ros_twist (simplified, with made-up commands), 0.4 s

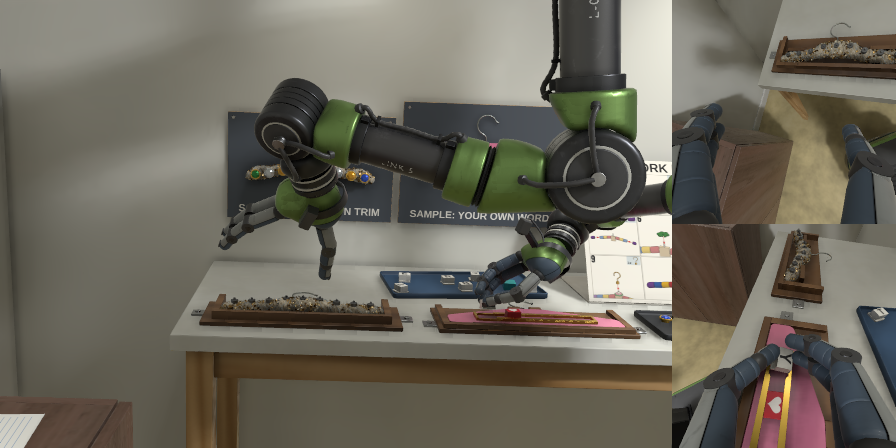R 354 -61 55, 46 67 -58, 87 -47 15, 8, tips 0 -13 145, 12 10 145, -12 15 147. L 415 338 169, 65 -2 -76, -45 -82 -36, 126, tips 0 75 145, 12 -74 147, -12 -74 147. Base. Camera -402 922 422, 75 -63 -20, -64 -77 4

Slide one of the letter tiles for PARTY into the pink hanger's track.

right_twist: {linear: {x: -0.002, y: 0.002, z: -0.001}, angular: {x: 0.00, y: -0.01, z: 0.01}}
right_gripper: {position: 0.000}
right_thumb: {thumb_x: 0.000, thumb_y: -0.008, thumb_z: 0.003}
right_index: {index_x: 0.000, index_y: 0.001, index_z: 0.002}
right_middle: {middle_x: 0.000, middle_y: 0.003, middle_z: 0.000}
left_twist: {linear: {x: 0.000, y: 0.000, z: 0.000}, angular: {x: 0.00, y: 0.00, z: 0.00}}
left_gripper: {position: 0.126}
left_thumb: {thumb_x: 0.000, thumb_y: 0.000, thumb_z: 0.000}
left_index: {index_x: 0.000, index_y: 0.000, index_z: 0.000}
left_middle: {middle_x: 0.000, middle_y: 0.000, middle_z: 0.000}
cmd_vel: {linear: {x: 0.000, y: 0.000}, angular: {z: 0.000}}
